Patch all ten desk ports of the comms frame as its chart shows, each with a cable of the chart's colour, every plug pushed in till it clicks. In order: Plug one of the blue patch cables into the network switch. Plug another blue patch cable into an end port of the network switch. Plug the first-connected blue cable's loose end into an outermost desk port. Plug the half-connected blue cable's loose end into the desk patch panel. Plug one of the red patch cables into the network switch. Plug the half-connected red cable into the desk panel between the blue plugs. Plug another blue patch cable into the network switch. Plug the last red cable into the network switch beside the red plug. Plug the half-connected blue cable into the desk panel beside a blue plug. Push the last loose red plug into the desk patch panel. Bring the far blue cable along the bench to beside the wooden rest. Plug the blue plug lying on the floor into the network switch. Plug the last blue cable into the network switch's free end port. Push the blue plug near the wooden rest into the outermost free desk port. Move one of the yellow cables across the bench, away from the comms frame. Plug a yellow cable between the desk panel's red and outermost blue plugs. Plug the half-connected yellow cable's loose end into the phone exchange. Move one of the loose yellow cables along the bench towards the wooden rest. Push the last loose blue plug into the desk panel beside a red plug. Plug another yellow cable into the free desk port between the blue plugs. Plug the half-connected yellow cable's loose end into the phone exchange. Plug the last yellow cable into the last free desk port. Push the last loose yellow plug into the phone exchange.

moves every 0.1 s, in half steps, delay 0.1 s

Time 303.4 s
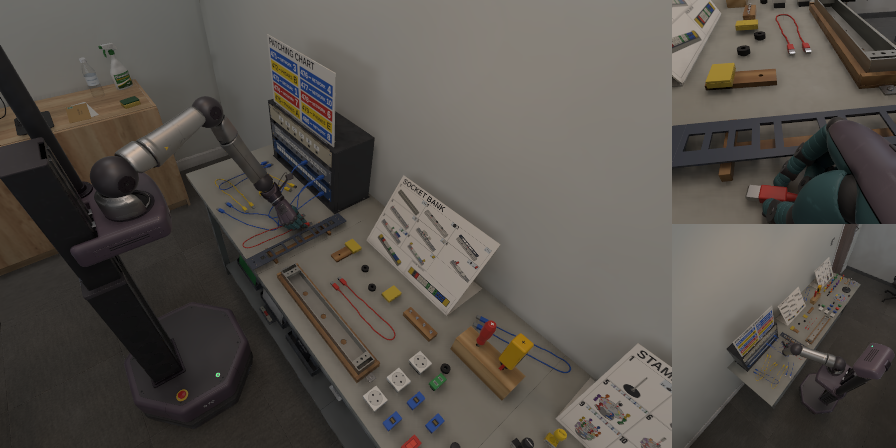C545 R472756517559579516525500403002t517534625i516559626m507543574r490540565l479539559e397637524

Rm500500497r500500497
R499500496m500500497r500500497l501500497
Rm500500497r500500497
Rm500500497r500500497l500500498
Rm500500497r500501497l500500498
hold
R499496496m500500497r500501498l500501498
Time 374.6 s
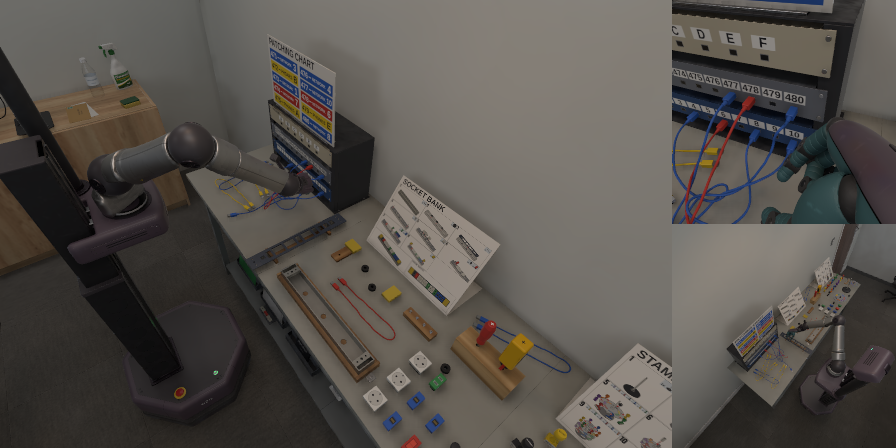C545 R466708514460579546575500566014t515527624i515568626m506543574r490540566l478539560e421608426

B501440500
B501448500
B501460500
B500474500
B500488500
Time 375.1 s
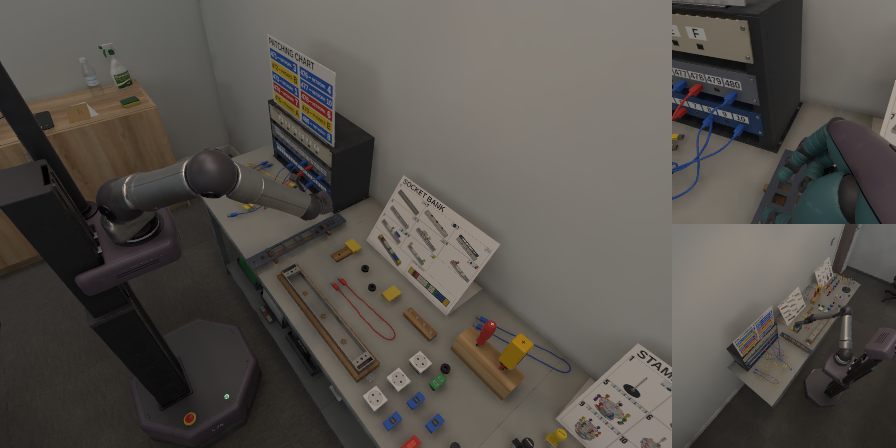C545 R483708490460579546575500566014t515527624i515568626m506543574r490540566l478539560e438608403

hold
hold
hold
hold
hold
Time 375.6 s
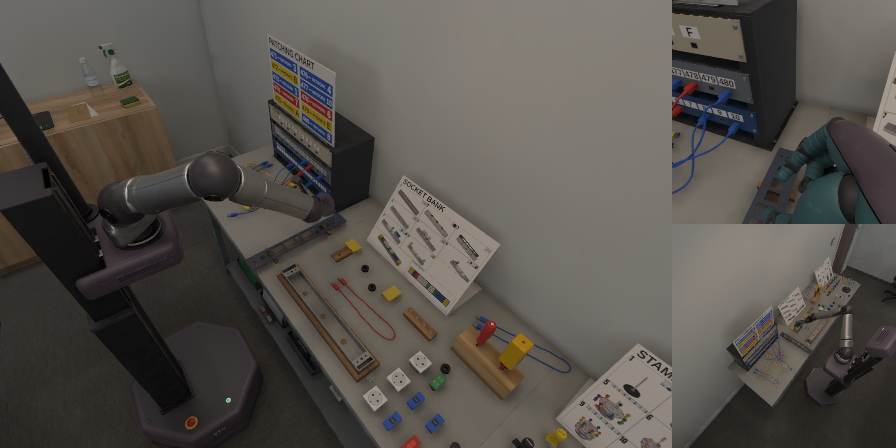C545 R484708489460579546575500566014t515527624i515568626m506543574r490540566l478539560e439608401

hold
hold
R511512480
R525526457
R544544429
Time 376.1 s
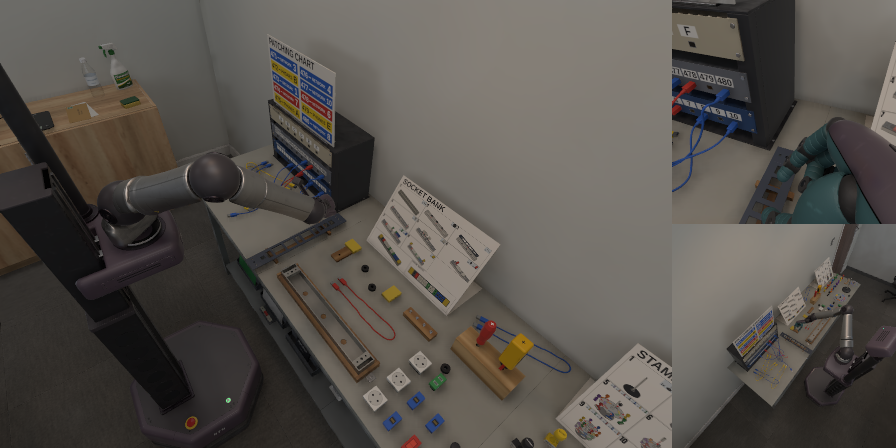C545 R485709487460579546575500566014t515527624i515568626m506543574r490540566l478539560e439608400

R554554415
R562562405
R564564400
R566566397
R564564398
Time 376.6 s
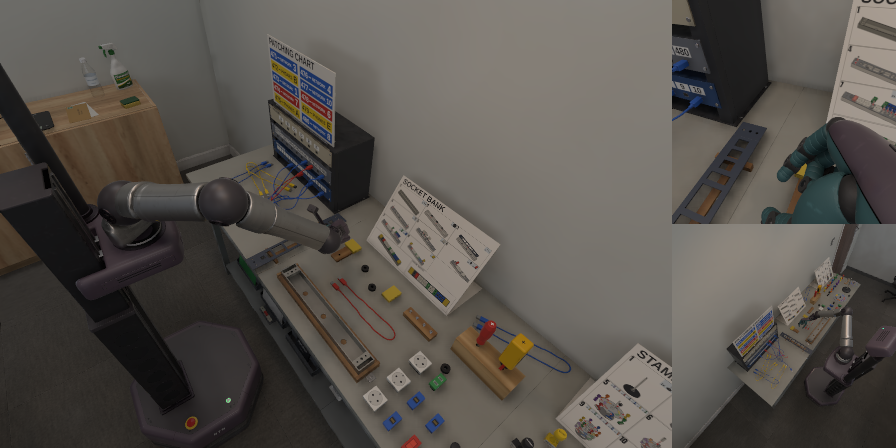C545 R498721468460579546575500566014t515527624i515568626m506543574r490540566l478539560e443620395

R563566400
R560564405
R554562413
R547560426
R538556439
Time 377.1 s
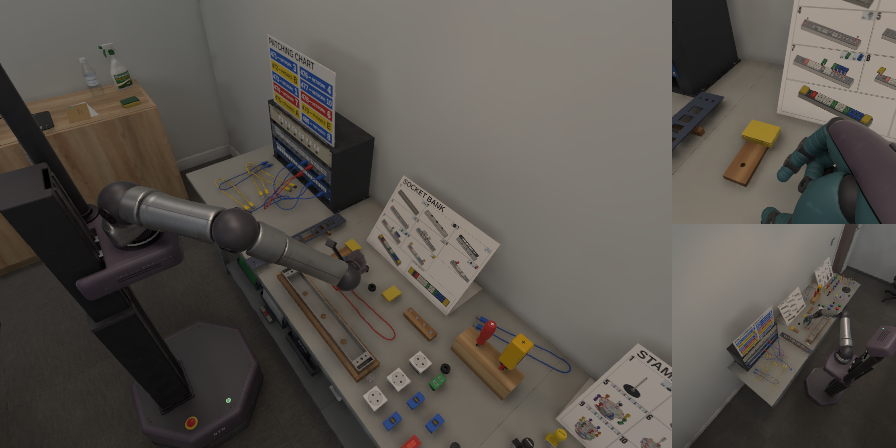C545 R511736447460579546575500566014t515527624i515568626m506543574r490540566l478539560e446638392

R530552454
R521542465
R514534475
R508520485
R502508493
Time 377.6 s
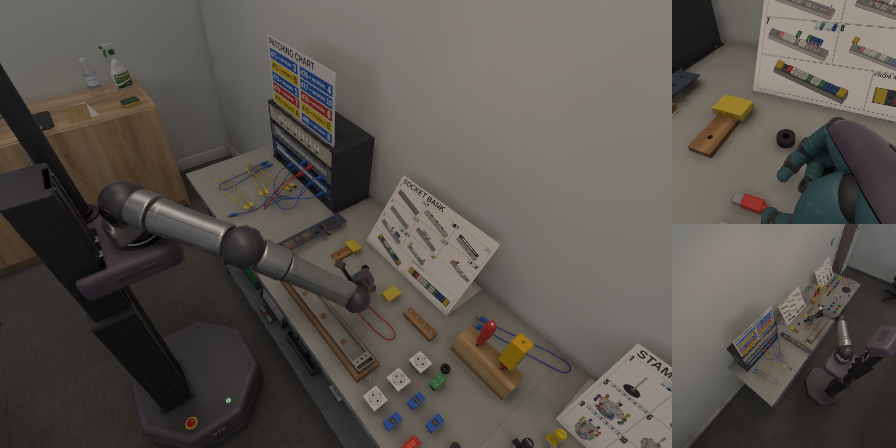C545 R517746438460579546575500566014t515527624i515568626m506543574r490540566l478539560e448654394

hold
hold
R490510509500502500500
R484522517500504500500
R478532525500504500500
R476534526500504500500
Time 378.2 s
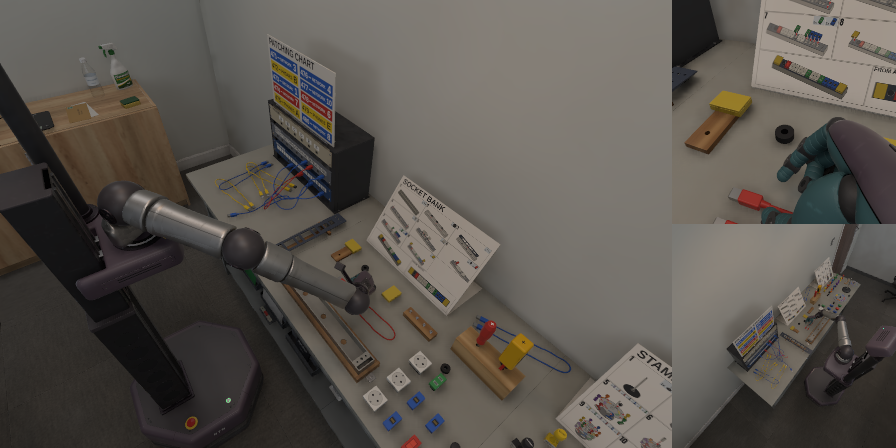C545 R517748439460579546576500565014t515527624i515568626m506543574r490540566l478539560e448656394

R478532523
R480530518
R486522515
R490516509
hold
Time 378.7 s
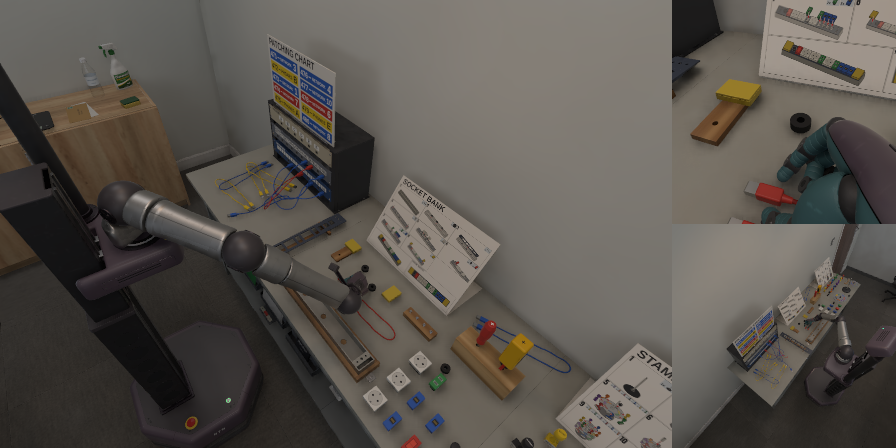C545 R513755443461579547577500564014t515527624i515568626m506543574r490540566l478539560e448658394

hold
R496500501
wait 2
Rt499504500i500493499
hold
Rt499504500i500494500
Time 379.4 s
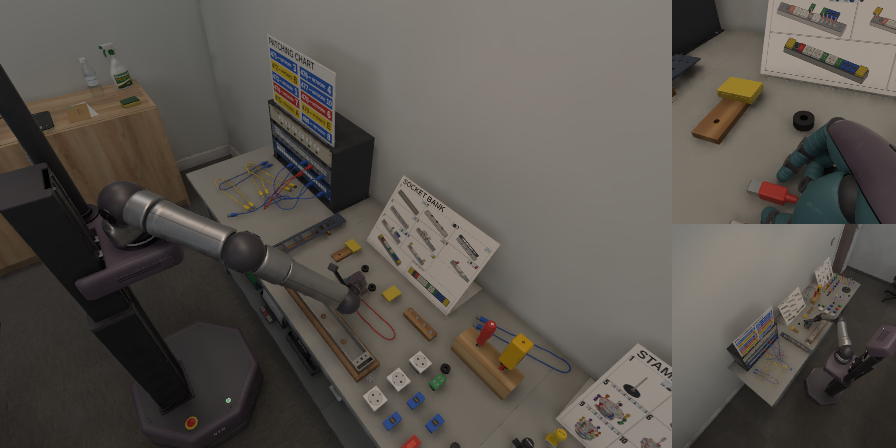C545 R513756444461579547577500564013t515527624i515566626m506543574r490540566l478539560e448659394

Rt499504500i500496500
Rt499504500i500496500
Rt499505500i501495500
R498500501t499505500i501495500
Rt499504499i500497499
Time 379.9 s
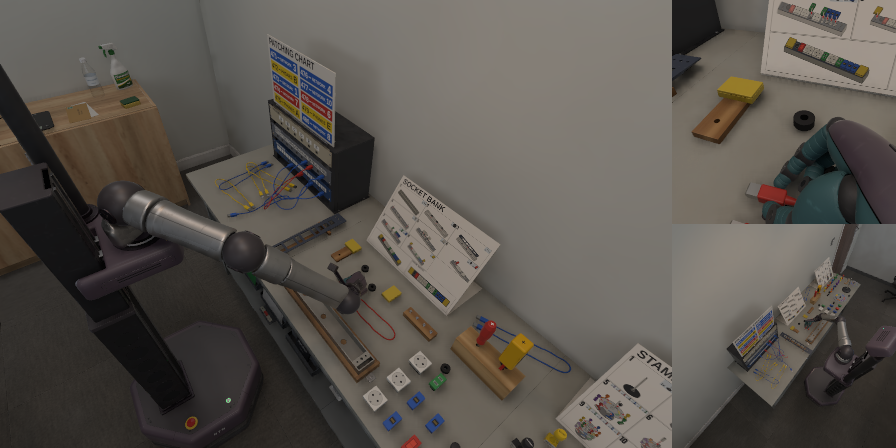C545 R513756444461579547577500564004t516532625i516559626m506543574r490540566l478539560e448659394

Rt499509497i501492497m500500498r500500498l501500498
Rt500515495i502487495m500500497r500500497
Rt500516494i502486494m500500497l501500497
Ri503485494m500500497r500500497
Rt500516495m500500497r500500497l501500497
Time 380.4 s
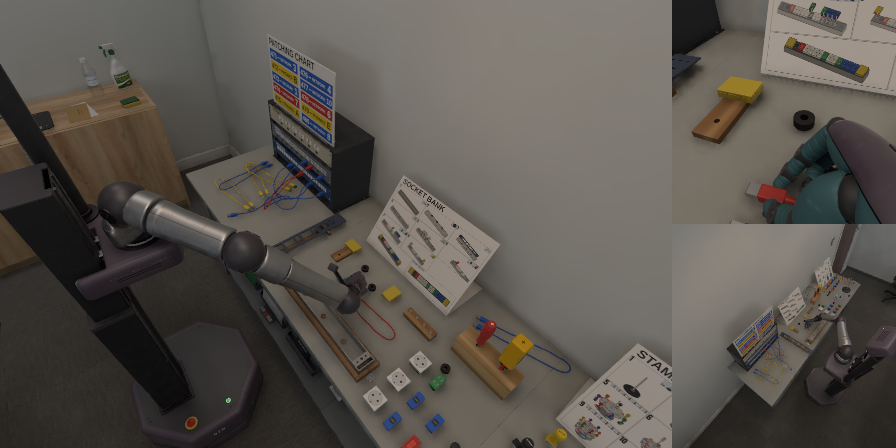C545 R513756444461579547577500564002t516533624i516557625m506543572r490540563l479539557e448659394

Rt500511497i502490497m500500497r500500497
Rt499509497i501491497m500500497r500500497l500500498
Rt499511497i501489496m500500497r500500497l500500498
R498496501t499507499i500492498m500500497l500500498
R496480499500502500500t499508498m500500497r499501499l500501499
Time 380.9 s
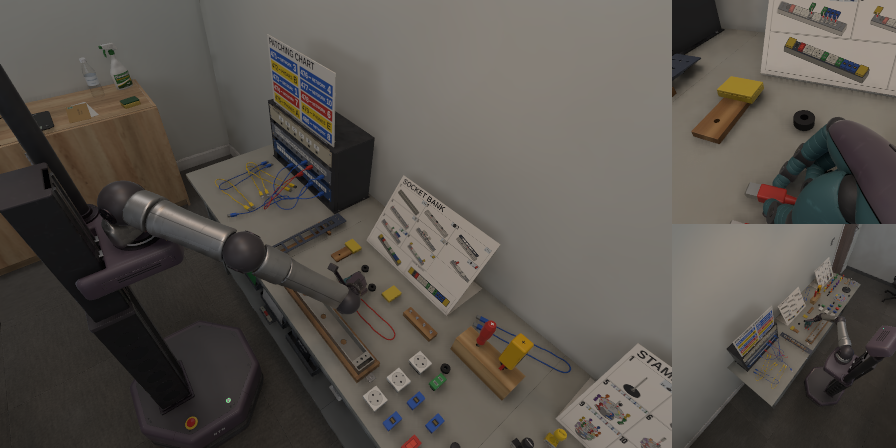C545 R513756444461579547577500564002t516534624i516558625m506544567r491540559l479539554e448659394

R494460495500506500500t500510497i502490497r499501499l500501499
R495428491502512501500t500507498i501492497m500501498r499502499l500501499
R499404488505520503500t501507498m500501500l500501499
R504384484507528504500l500501500
R506376484510534505500
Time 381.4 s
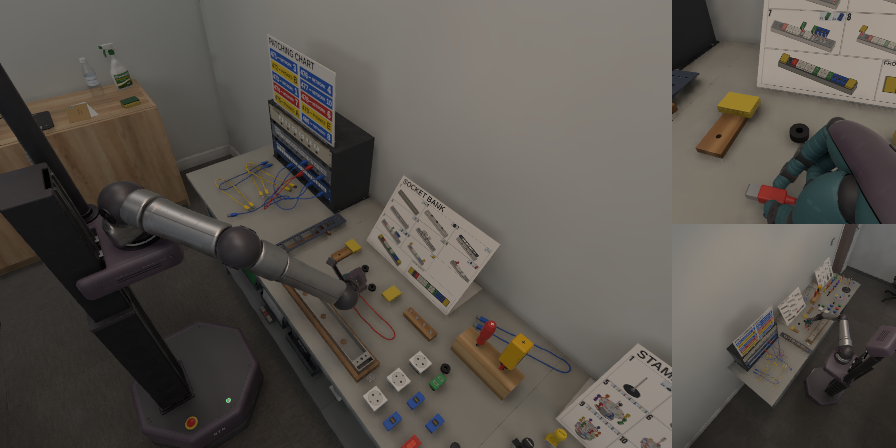C545 R512746443463578550581500559003t515533625i516558626m507545564r490542557l478541552e446648389

R505372482512538507500
R506370484512538507500
R508368483512540505500e452396472
R508368483514540504500e448400478
R506370484513540502500
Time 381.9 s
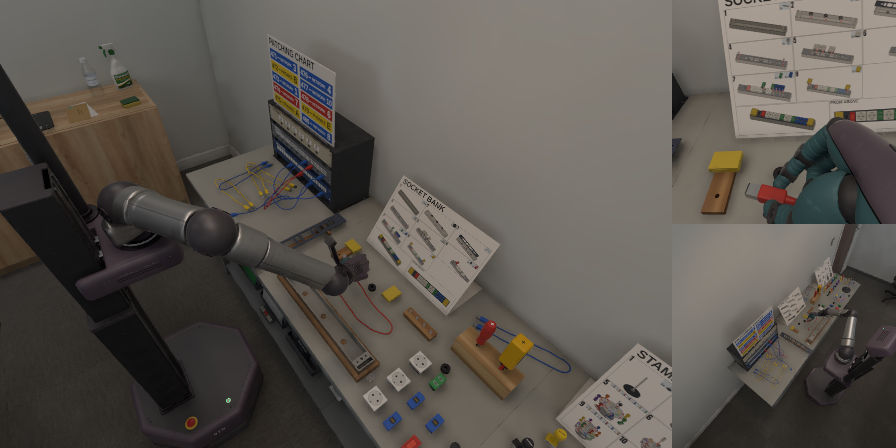C545 R515719439476573565594500535003t516533625i516558626m507545565r490542557l478541552e437626380

R506370484513540502500
R504370486513540502500
R501370489513542502500
R498370492513542500500
R493370498510542499500
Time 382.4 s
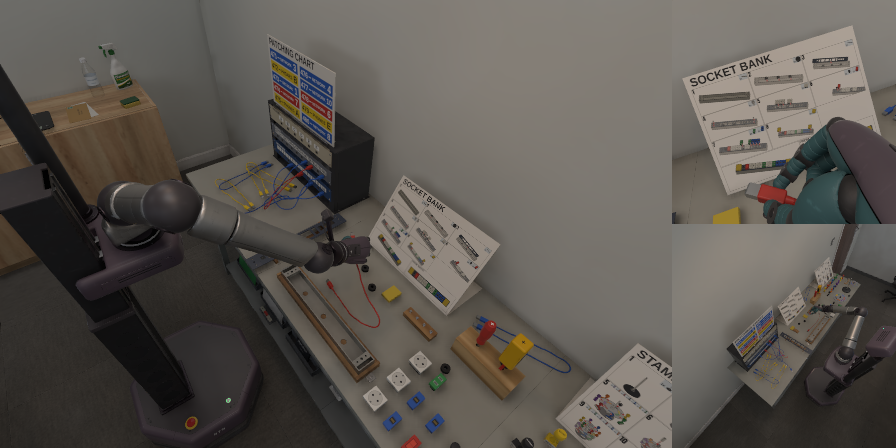C545 R518691436497565576600500504003t516533625i516558626m507545565r490542557l478541552e424606377

R492370500510542497500
R488372503508542498500
R487374506508542498500
R484374509508542498500
R484376511508544498500
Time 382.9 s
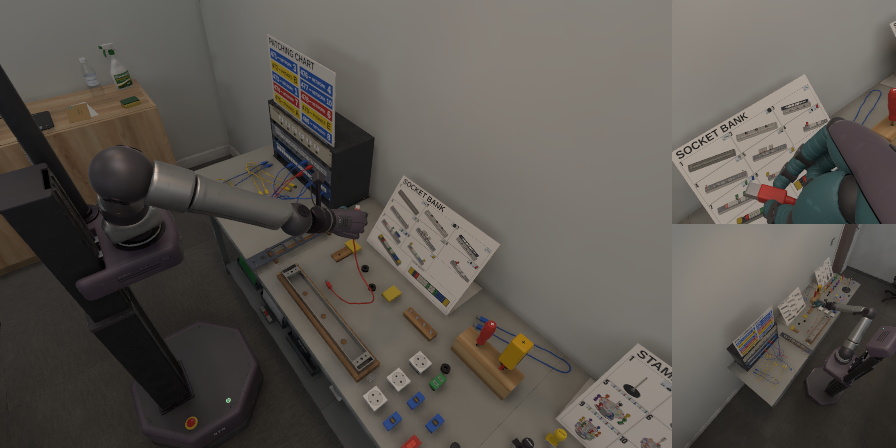C545 R517663436522560577596500473003t516533625i516558626m507545565r490542557l478541552e407589378

R484376511508544498500e431454514
R484376511507544496500e436450531
R485376513507542496500t501509497i501491497e435442556
R484374515507542494500t502511497i502490497m500500499e436434581
R483374522507542494500t502512496i502488496r500501499l500500499e439440591
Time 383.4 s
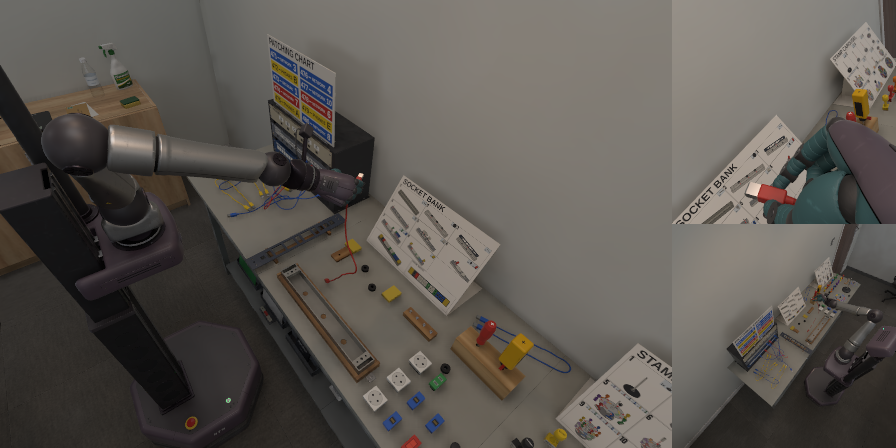C545 R516636438548555569582500443003t516533625i516558626m507545565r490542557l478541552e392577384

R481378535505538494500t502511497i502490497
R480388545503534497500t501509498i501491497m500500499
R477406557503524497500t501510497i502490496
R476424561501518498500t501512497i502488496
R478442559501510498500t500507498i501493498
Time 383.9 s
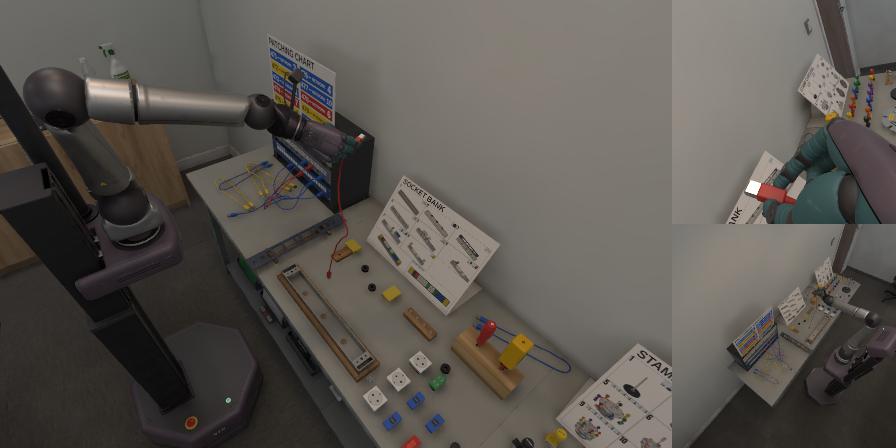C545 R513611445566551555564500423003t517533625i516557626m507545563r490543556l478541551e381567402

R480456554502506499500m500500501
R484470544r500500501l501500501
R487478535500502500500
R492488523
hold
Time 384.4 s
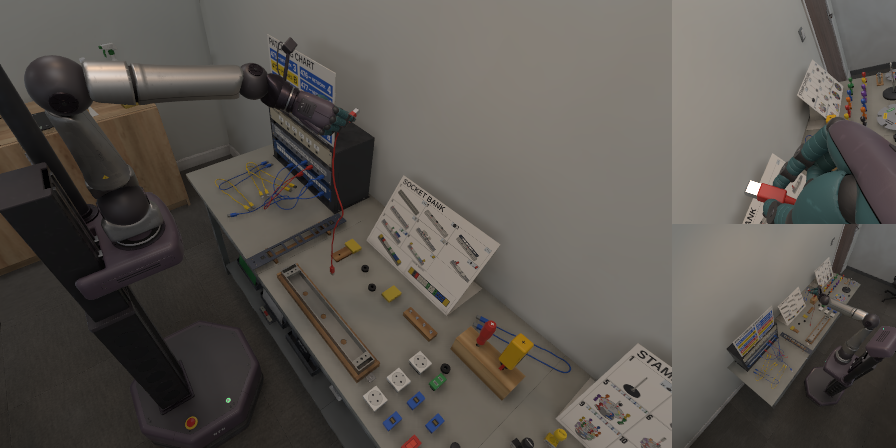C545 R509602456569550552559501420003t516533625i516558626m507545564r490543557l478541552e379565408

hold
hold
hold
hold
R498498499
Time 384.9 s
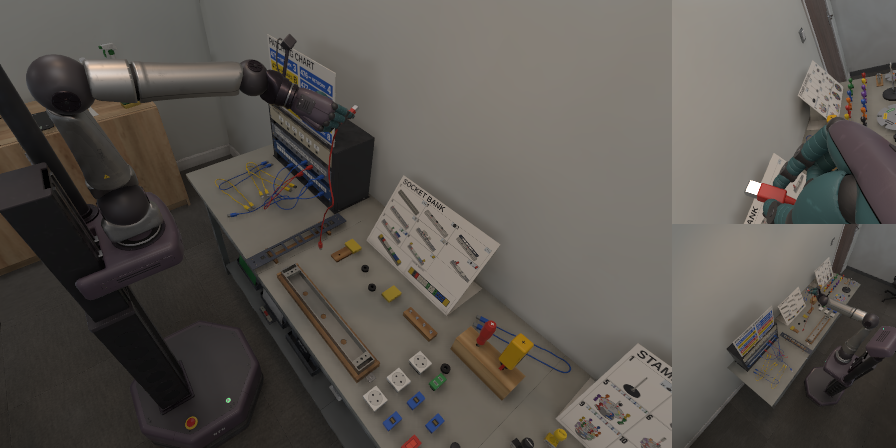C545 R509601458570550551559500419003t516533625i516558626m507545564r490543557l478541552e380565408

hold
B500505500
B499515500
B499529500
B499541500
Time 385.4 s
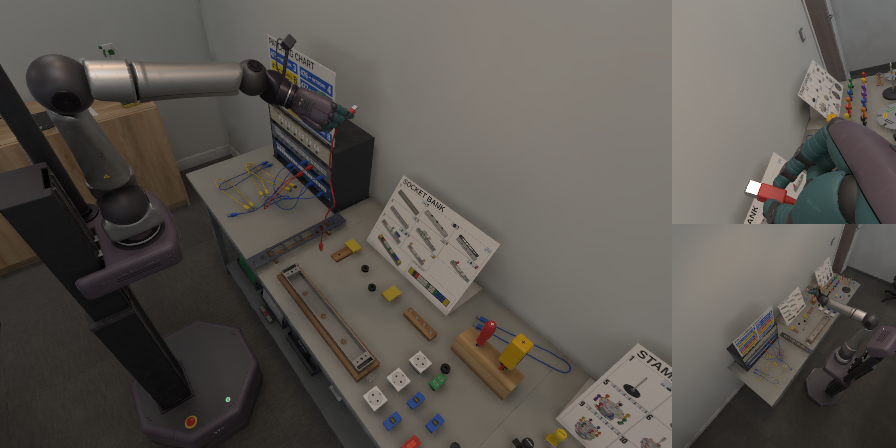C545 R508601458570550551559500419003t516533625i516558626m507545564r490543557l478541552e378565410

B498552500
B498560500
B497565500
B498567500
B497567500
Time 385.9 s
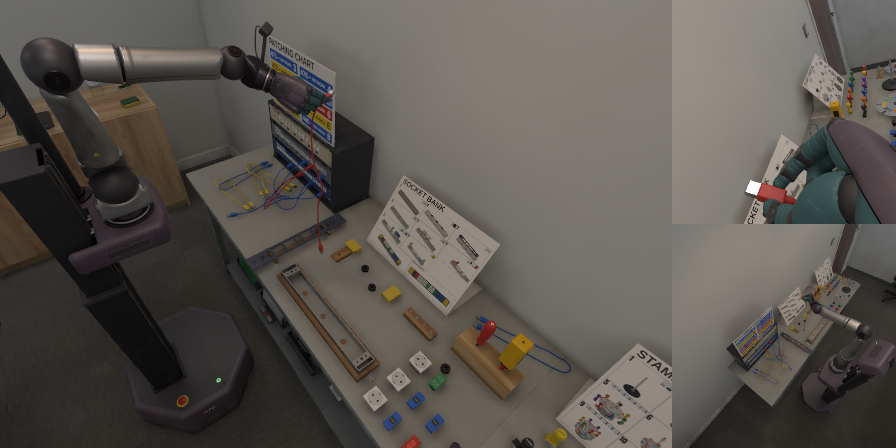C545 R491601481570550551559500420003t516533625i516558626m507545564r490543557l478541552e363565432

B498565500
B498560500
B498552500
B498541500
B499529500
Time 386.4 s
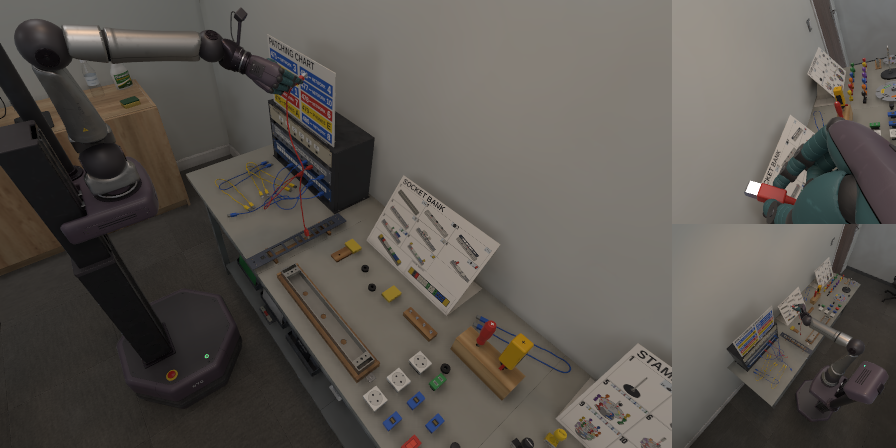C545 R472601507570550551559500419003t516533625i516558626m507545564r490543557l478541552e344565457

B500515500
hold
hold
hold
hold
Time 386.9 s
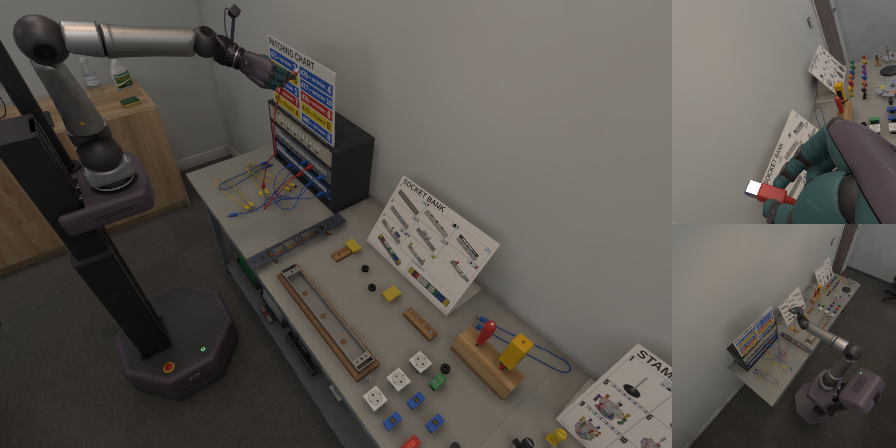C545 R468601512570550551559500419003t516533625i516558626m507545564r490543557l478541552e339565463

hold
hold
hold
hold
hold
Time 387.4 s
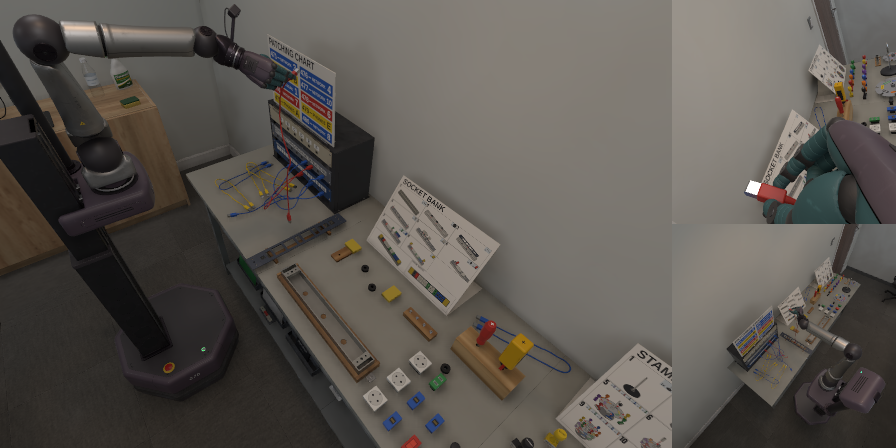C545 R468601513570550551559500419003t516533625i516558626m507545564r490543557l478541552e339565463

R498518499
R498540499
R497572497
R494592493
R480608483499500502500
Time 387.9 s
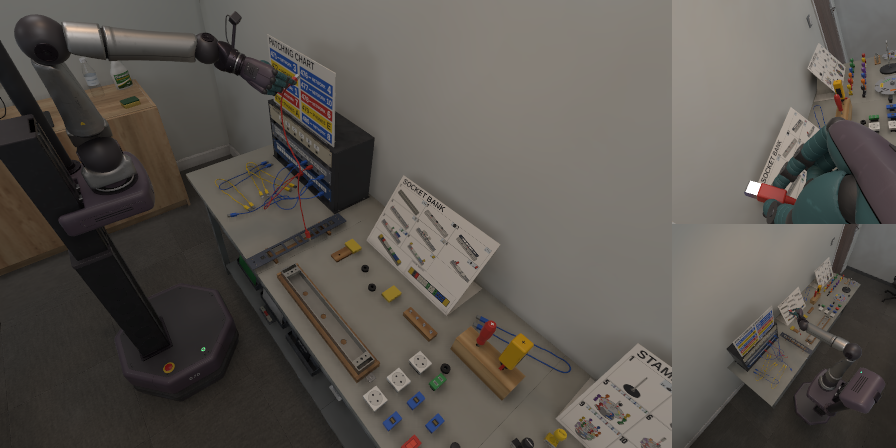C545 R468607513570550551559500419003t516533625i516558626m507545564r490543557l478541552e340565464

R467614472497500503500
R450610456495500506500t502507498i501492497m500500501e483496505
R439602447496500507500e471494508
R433596441495500510500t501507498
R430594439495500510500
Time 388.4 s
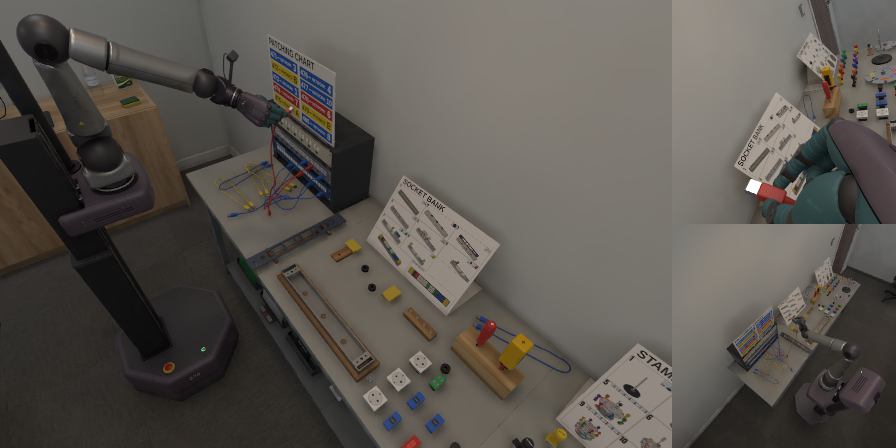C545 R461630506568553550559500419003t517533625i516558625m507545565r490543557l478541552e339565465

R435600442493500510500
R443604446491500511500e515510460
R452612451491500513500t500509497i501491497e546522430
R463616459490500515500t500511497i502490497m500500499r500500499l500500499e570534419
R474620476488500516500t500509497i502491497m500500498e596546422
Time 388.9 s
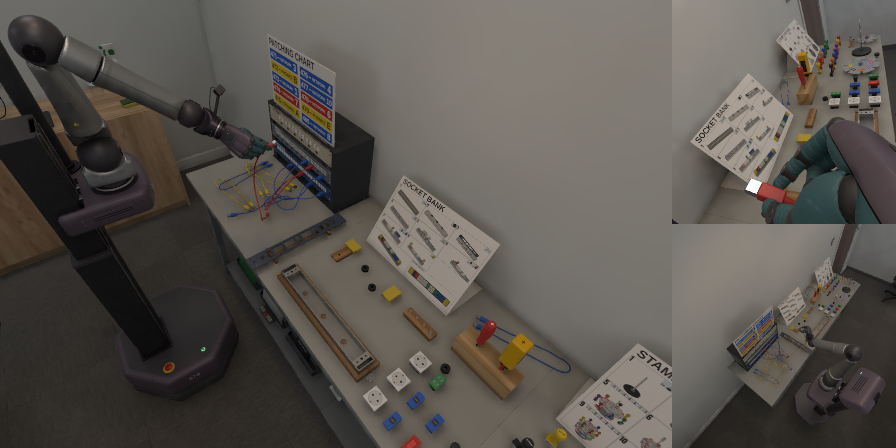C545 R448653494564561547559500419003t517533624i516557625m507545565r490543557l478541552e339565460

R483618499488502516500t500510497i502489496e615556437
R498598542489502514500t500511497i501488496e627558471
R510570583493504510500t501513496i502486495e632556509
R519550613494506508500t501515496i503485495e631554541
R520542625494506508500t501510497i502490496r500501499e626556559
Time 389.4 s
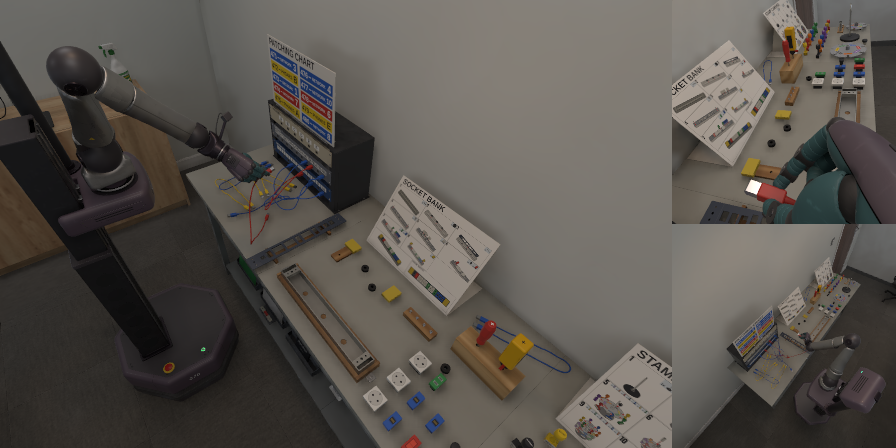C545 R445676497558570542559500419003t517533624i516557625m507545563r490543556l478541551e362576449

R521540627494506508500t500507498i500493497e617560572
R520538625496504507500m500500501r500500501e605562580
R520538625495506506500i501493498l501500501e594564587
R519538624495506506500m500500501
R522540625495506506500
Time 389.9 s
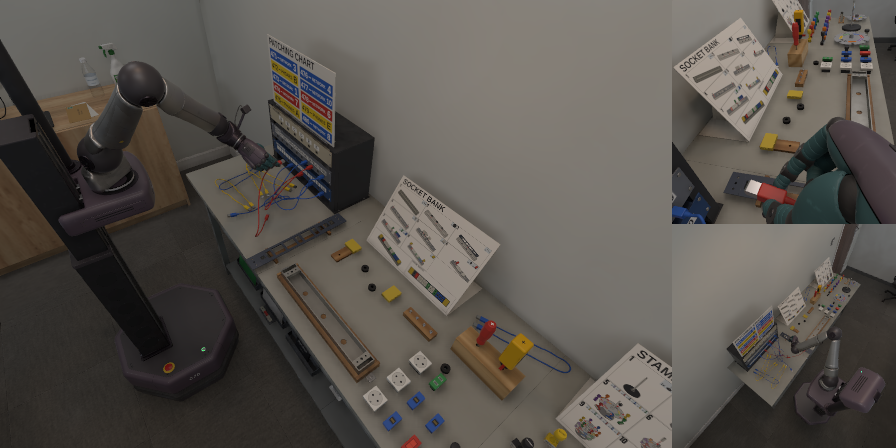C545 R450685524555575537555500417003t517533624i516558625m507545564r490543557l478541551e387589464

R521540623495504506500
R520548619497504505500
R518560611497504505500
R515580596497504505500
R512596578e538596581
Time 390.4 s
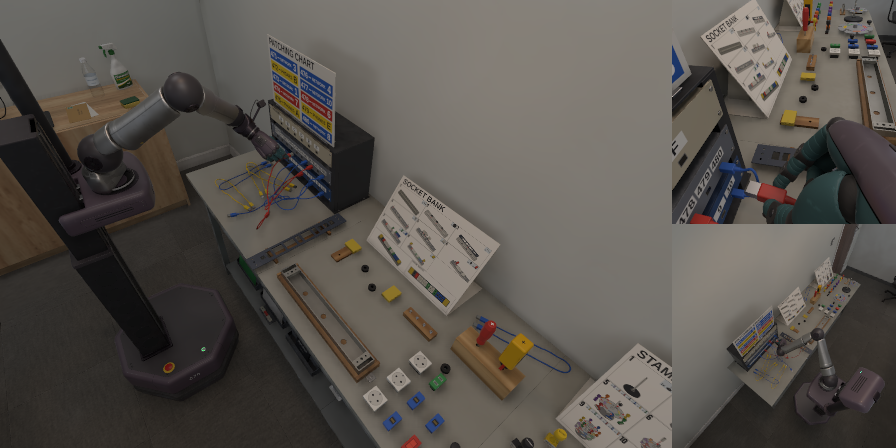C545 R455695550553578532552500415003t516533624i516558626m507545564r490543557l479541552e401604486

R510612555499502502500t501508498i501491497m500500501
R507620540t501509498i501490497m499500500
R505620530501502502500t501511497i502488496m500500499r500500499l500500499
R503614526t501513496i502487495
R505600524t501514496i502486495
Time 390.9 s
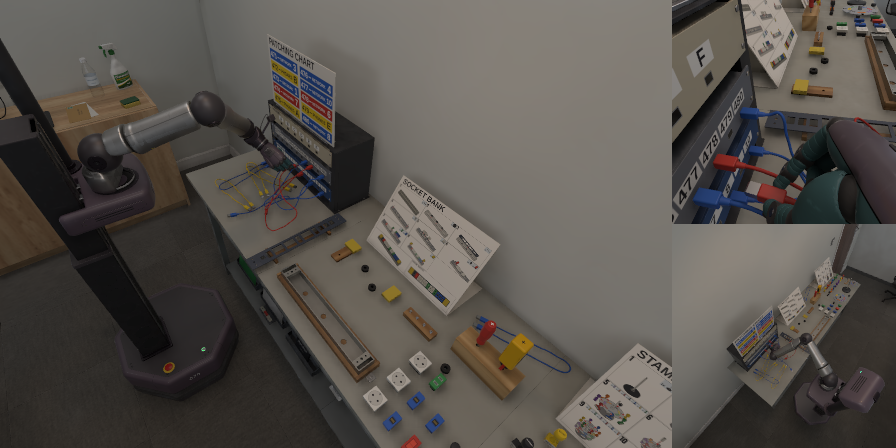C545 R457722564552580530550500413003t516533625i516557625m506545564r490543557l478541551e407629504

R509588522t500516495i503485495
R514570521500500500500t499514496i502487496
R518556520t499509497i501491497m500500499r500501499
R520538519t500508498i501491497m499500500
R517524516m500500501r500500501l500500501
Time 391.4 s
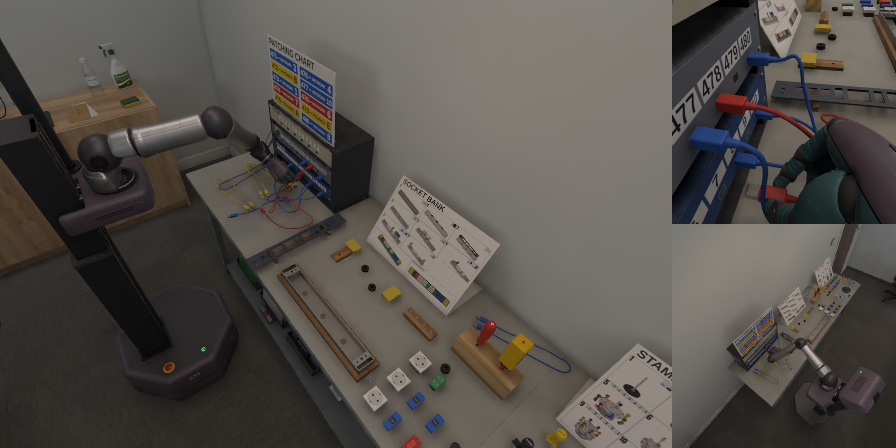C545 R460739569552580530550500413003t515534624i516558626m507545563r490543556l478541551e407642512

R513510509
Rm500500501
hold
hold
hold
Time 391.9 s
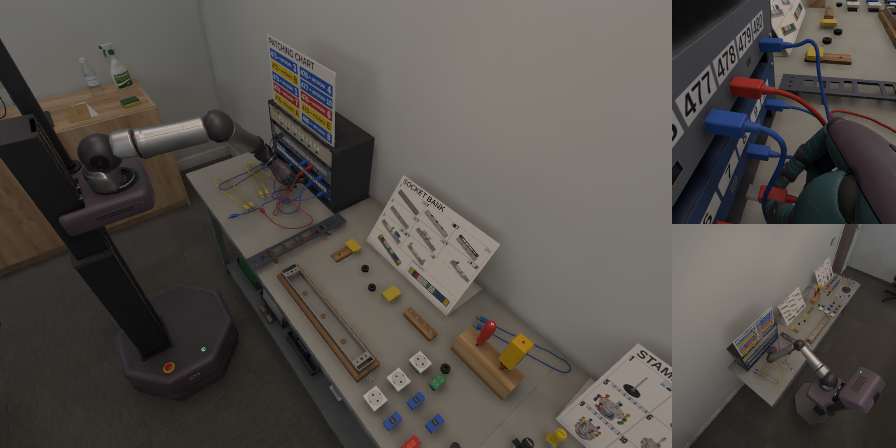C545 R462741571552580530550500413003t515534625i516558626m506545564r490543557l478541552e407644513

hold
hold
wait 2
R501498498500508506500
R503496497499516511500
R509496502498516509500
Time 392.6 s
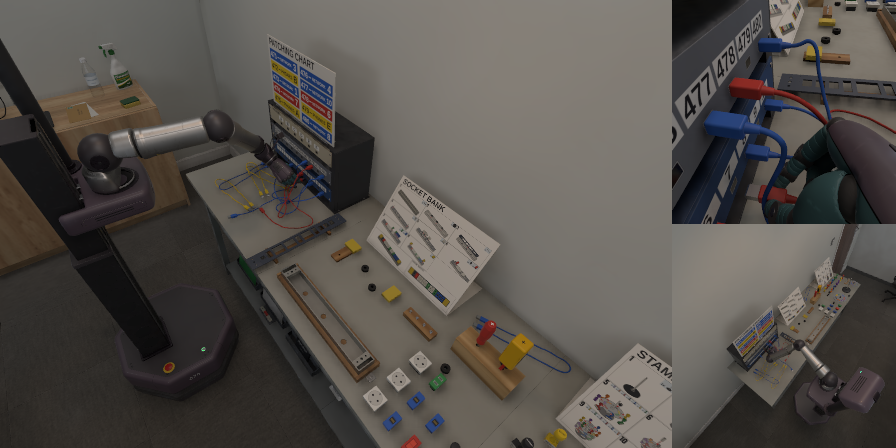C545 R462741570551581529548501412003t515534625i516558626m506545564r490543557l478541552e407644513

R512496507499510504500
R515498508
R513498509
R510500507
R509500508
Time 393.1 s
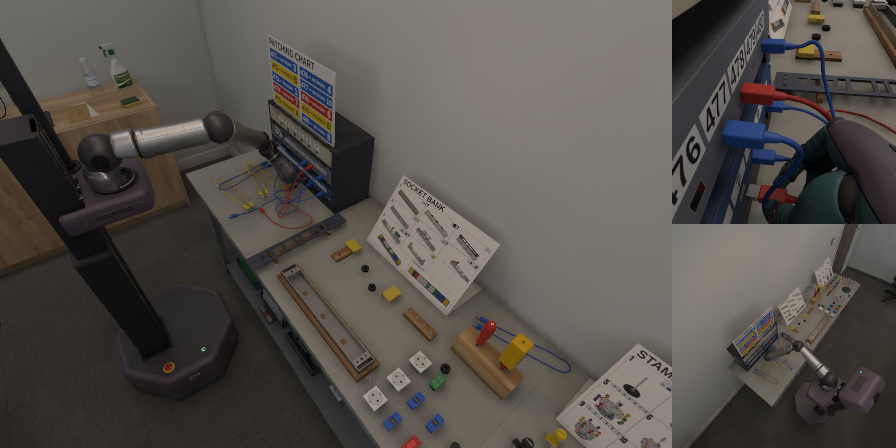C545 R465741572550583525543502410003t515534625i516558626m506545564r490543557l478541552e406646515

hold
R502498501
hold
Rt501510497i501489496l501500500
Rt501509498i501490497
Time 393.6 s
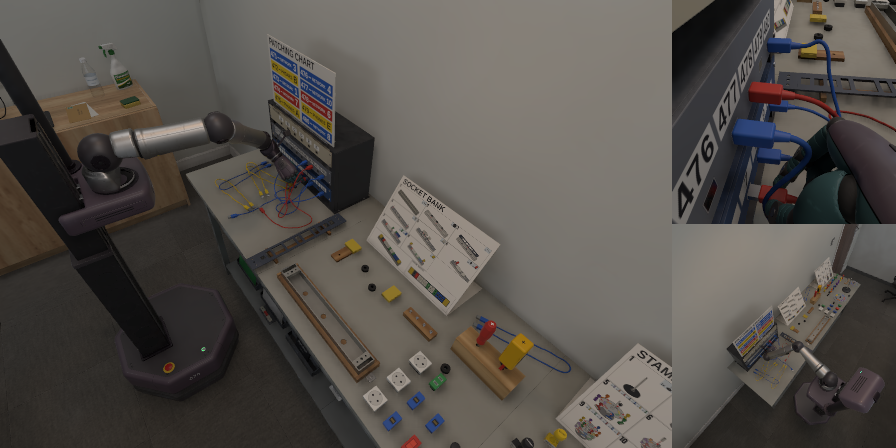C545 R466741573550583525543502410003t514534625i516558626m506545564r490543557l478541552e406647516

Rt502510497i502489496
Rt502515495i503484494
Rt503521492i504478491r500500499
Rt503524491i504476490m500500499l500500499
Rt504526489i505473487
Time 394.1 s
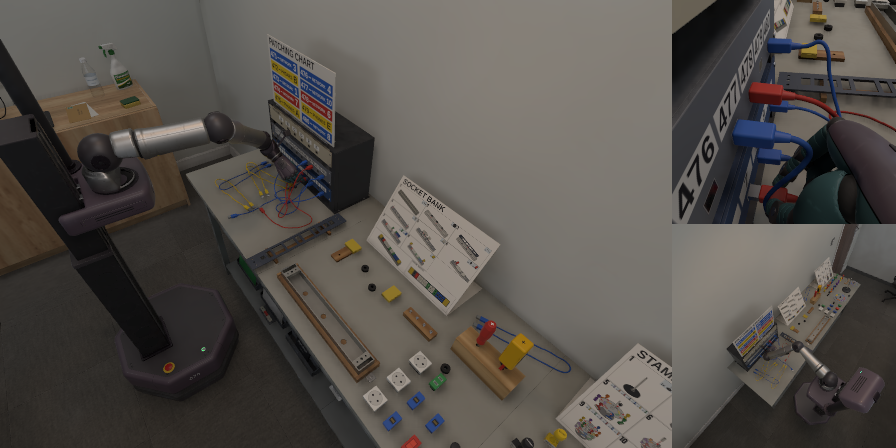C545 R466741573550583525543502410001t514535624i517558626m506545564r490543557l479541552e406647516

R502498501t504529487i505470485
R506500505t504527488i505471486m500500499
R509500508t504523491i505476489r499500499
R509500510t504526489i505473487
R510500512t505529487i506470485
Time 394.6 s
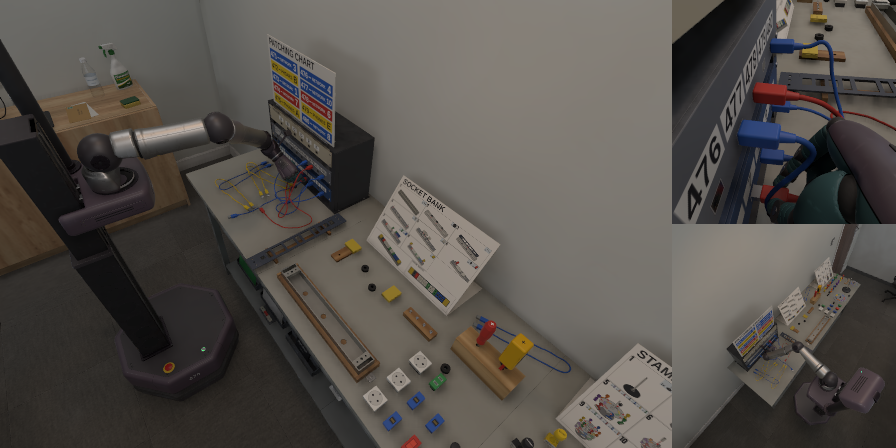C545 R467740574550583525542502409001t513536624i516558626m506545563r490543556l478541551e405648517

R510500512t506531486i507467483
R510500514
R513502515
R513502517
R513502517
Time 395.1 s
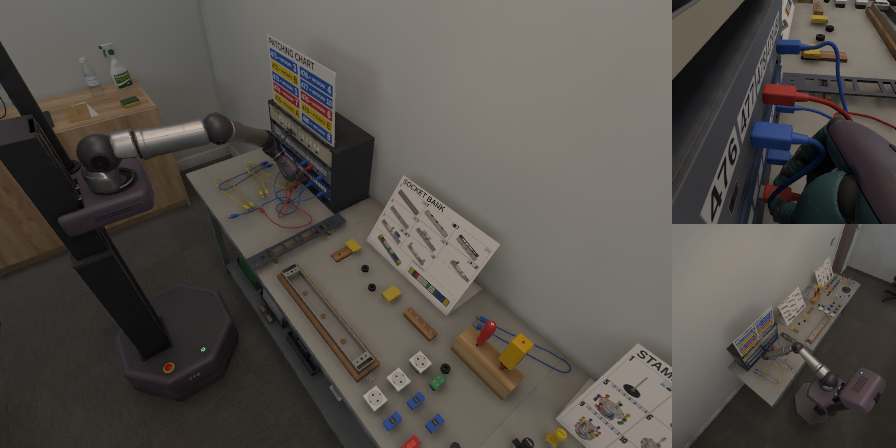C545 R468741575550583524542501409000t511537623i516559626m506545563r489543556l478541551e405649518

R510502514
hold
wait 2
R503500503t508526489i506468485m500500501r500500501
R501498498500500500500t506511496i503483493m500501503r501498503l500500503
R501498498t505494501i500501498m500499508r500498505l501498507
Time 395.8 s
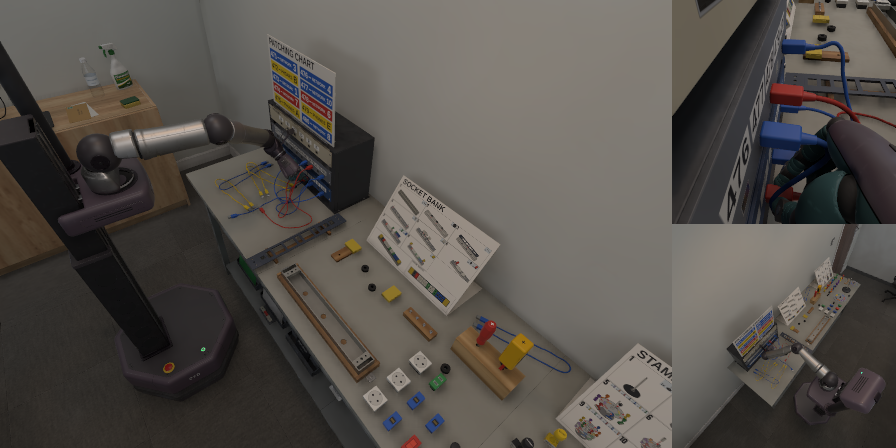C545 R469741575550583524542501409000t510538623i515560626m506545563r489543556l478541551e404650519

R499496498t505488501i500507499m500499509r500498508l500499505
R490482495t505488501i499508499
R478466490t504489501i500507500m500499504r500500504l500500502
R473452485t503492501i499502500m500500502r500500502e509458474
R472452483e509462474
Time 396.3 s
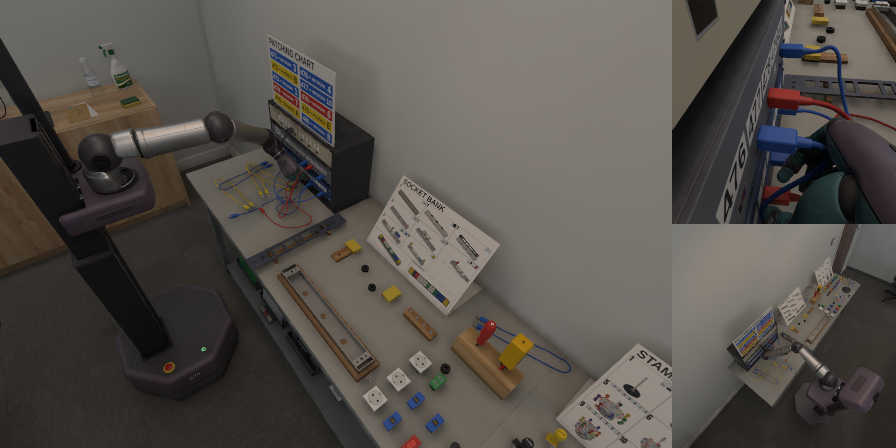C545 R468738575550583524542501409015t515526624i515568625m507544573r490540565l478540557e405647518

R480466487t499501500i500499500l501500501
Rt498503500
hold
Rt500502500l500499501
Rt500501500
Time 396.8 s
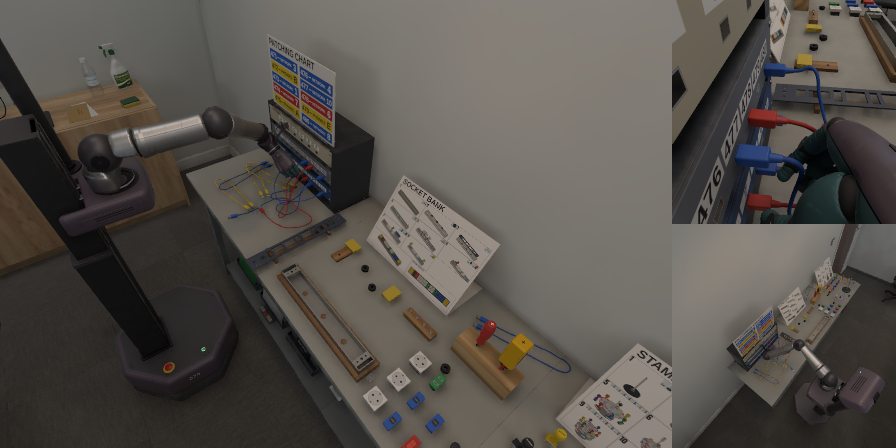C545 R464732573550583524542501409016t515525624i515568625m507544574r490540566l479540559e406641514

Ri504508500m499495500r500497501l501498502
Ri504513501m499499505r500501507l501501506
Ri504514501m499502508r499501507l500501506
Ri502512501m499503508r499502507l499501506
Ri501509500m500503508r499502507l499501506
